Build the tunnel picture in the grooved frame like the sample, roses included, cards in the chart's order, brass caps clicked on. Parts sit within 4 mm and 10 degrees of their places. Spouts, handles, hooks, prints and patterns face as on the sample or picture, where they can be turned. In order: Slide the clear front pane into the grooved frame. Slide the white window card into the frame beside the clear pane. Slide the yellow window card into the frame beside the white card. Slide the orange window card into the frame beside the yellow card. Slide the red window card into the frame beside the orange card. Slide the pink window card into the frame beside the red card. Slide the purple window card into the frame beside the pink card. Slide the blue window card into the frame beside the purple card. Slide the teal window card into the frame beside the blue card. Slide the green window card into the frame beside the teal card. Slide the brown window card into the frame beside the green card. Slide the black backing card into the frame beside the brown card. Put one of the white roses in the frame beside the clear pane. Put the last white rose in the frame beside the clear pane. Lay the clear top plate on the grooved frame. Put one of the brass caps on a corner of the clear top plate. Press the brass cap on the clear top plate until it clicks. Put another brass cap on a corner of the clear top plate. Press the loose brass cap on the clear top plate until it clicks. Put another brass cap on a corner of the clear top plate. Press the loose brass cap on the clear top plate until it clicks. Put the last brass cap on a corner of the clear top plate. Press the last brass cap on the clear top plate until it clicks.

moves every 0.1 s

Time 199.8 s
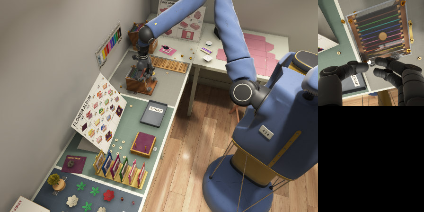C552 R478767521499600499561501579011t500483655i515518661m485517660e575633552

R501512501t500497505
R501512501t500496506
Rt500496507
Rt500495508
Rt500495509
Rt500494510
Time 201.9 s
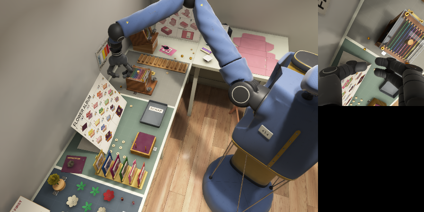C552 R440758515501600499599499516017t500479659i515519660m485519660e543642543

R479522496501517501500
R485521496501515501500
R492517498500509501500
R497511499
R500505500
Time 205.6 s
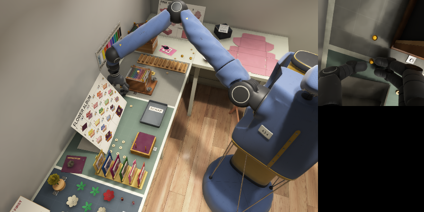C552 R432796514500600500600500495017t500479659i515519660m485519660e529664545

R501503500
R501504500
R502504500
R502504500
R501503500
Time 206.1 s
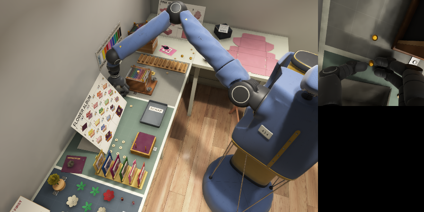C552 R432799514500600500600500495017t500480658i515519660m485519660e528665545

R501498500
hold
hold
hold
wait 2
R501499499
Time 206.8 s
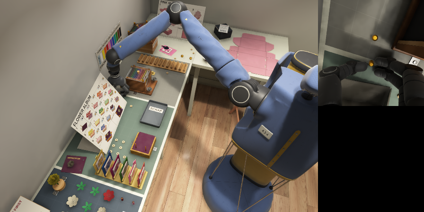C552 R432799514500600500600500495017t500480658i515519660m485519660e528665545

R501499498t500503500i500496500m500496500
Rt500504500m500495500
Rt500504500i500496500m500495500
Rt500504500i500496500m500495500
R502499500i500496500m500495500
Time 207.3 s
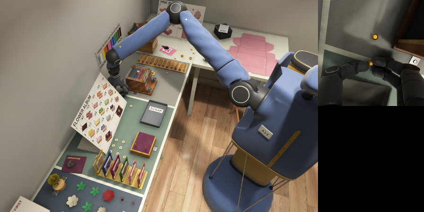C552 R432799514500600500600500495006t500484658i515514660m485513660e528665545

Rt500498500i500500501m500495500
Rt500498500i500501500m500495500
Rt500501500i500499500m500501500
Rt500504499i500498499m500500499
Rt500506497i500495498m500499498
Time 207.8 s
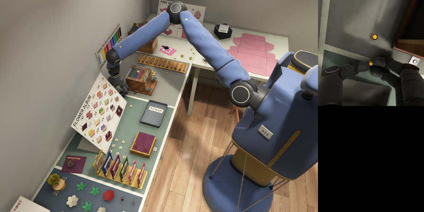C552 R432799514500600500600500495004t500485658i515513660m485509659e528665545

Rm500497498
R501499500t500505498i500494498m500497499
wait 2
Ri500493498m500499500
R501499500
R501495500
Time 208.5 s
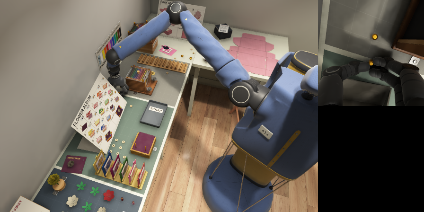C552 R432799514500600500600500495001t500486658i515514660m485506658e528665545

R501490500
R502481500500502500500t500506497i500492497m500499500
R502472500500504500500
R502461501500505499500
R503453501500506499500
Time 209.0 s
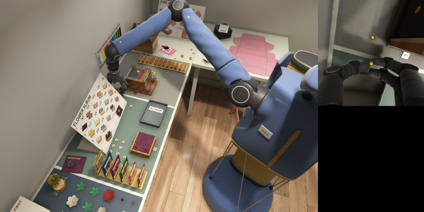C552 R433788514500600500600500491001t500486659i515513661m485505658e531660545

R506450503500507499500
R510452505500508499500
R516457509500508499500e515471494
R522464513500507498500e518469494
R524473516500506498500
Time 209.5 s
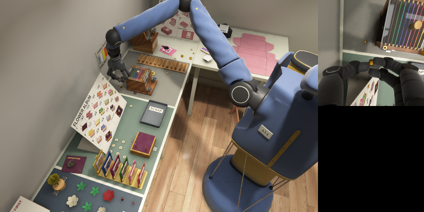C552 R439764518502600500597498477001t500486659i515513661m485505658e541645543

R523485516499505499500
R520497514499505499500
R516504511500504499500
R510507506
R506506503500501500500
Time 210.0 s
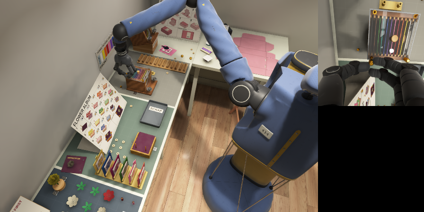C552 R448763524503600499595496470001t500486659i515513661m485505658e549642547

R503503501
R502501500
hold
hold
R502499500
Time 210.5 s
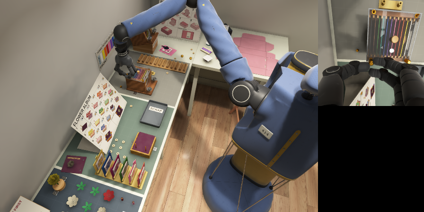C552 R449765525503600499595497469001t500486659i515513661m485505658e550643547

hold
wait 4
R500499499
hold
hold
hold
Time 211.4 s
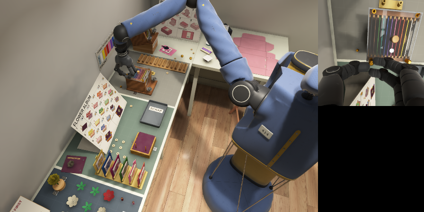C552 R448765524503600499595496469001t500486659i515513661m485505658e550643547

R502501500
R502503500i500492495
R501504499
R500503498
R500503498t500504498i500493496m500501500
